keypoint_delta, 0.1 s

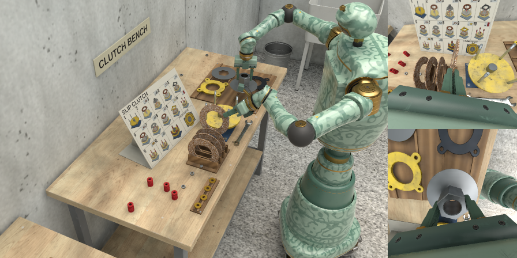R 255 1128 1804, 0 100 0, 99 0 -11, 56. L 137 1070 1414, -74 62 24, 48 24 84, 3. Base. Camera 1273, 0 63 78, 100 1 0

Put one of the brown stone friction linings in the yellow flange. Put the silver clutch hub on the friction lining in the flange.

R491477493509500488490500512 L512501510486487494490484504 B500500500
